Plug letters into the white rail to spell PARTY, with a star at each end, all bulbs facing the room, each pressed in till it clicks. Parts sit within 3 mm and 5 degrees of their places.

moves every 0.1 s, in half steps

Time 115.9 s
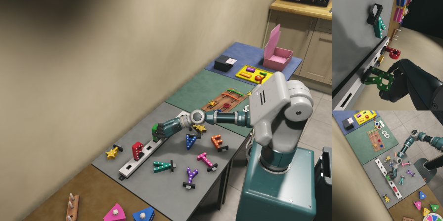C540 R479733495428542555440501420034t515511624i515577625m506545563r490543556l478541551e605697467

Rt500499500i501502500
Rt499498500i500502500
Rt499497500i500503500
Rt500493500i500509500m500499504r500500503l500500502
Rt501496500i500508500m500500506r500499504l500499503
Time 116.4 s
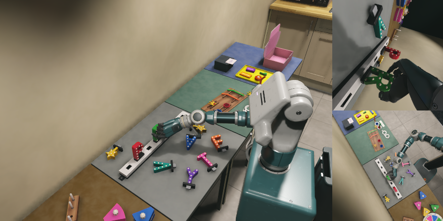C540 R479733495428542555440501420041t514507624i515582626m506545564r490542557l478541551e605697467

Rm500500506r500497504l501498506
Rt500501500m500500506r500498505
Rm500499505r500500504l500500503
R501498496m500499504r500500504l500500502
R505498493l500500502
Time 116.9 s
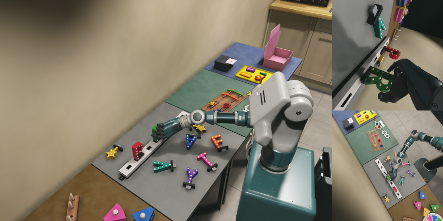C540 R479733495428542555440501420045t515506624i515587626m506544573r490540563l478540557e605697467

R510498491r500500502
R517498485e518492498
R526496478e527486496
R533484476497502497500t500505500i499495500e531460508
R534464483492504493500t500511500i499489500e527416530
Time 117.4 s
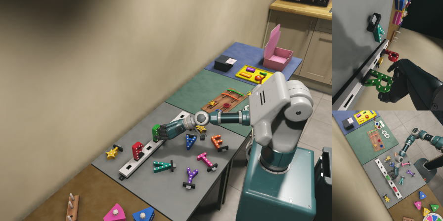C540 R485732491429543555439501420043t515507624i515586626m506543574r490540566l478540559e610692467

R533450493487506484500t500511500i500489500e515372549
R531444497479508477500t501503500i501497500e507368543
R529450496473512475500t500498500i500498500e504408523
R529462496473518475500t500502500i500498500
R532476500477524476500
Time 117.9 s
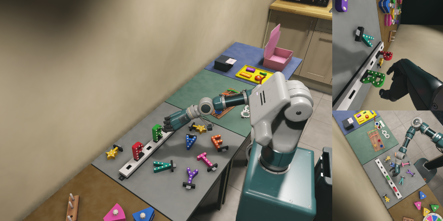C540 R493722491443564551433499426030t515514624i515577626m506543574r490540566l478540559e613666476

R532488500480528479500i500496500
R531500497482532480500i500499500
R529510496486536482500
R527516496487538484500i500501500
R527522496487538489500
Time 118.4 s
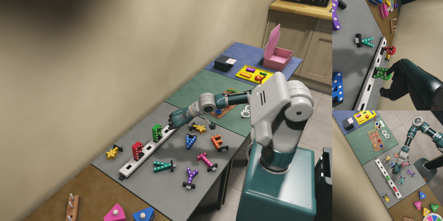C540 R501722491467578553417502445026t515518624i515575626m506543574r490540566l478540559e615668474

R528526494488538491500
R528528494491540495500
R526530493493542495500
R527530491496542499500
R525530490497540501500
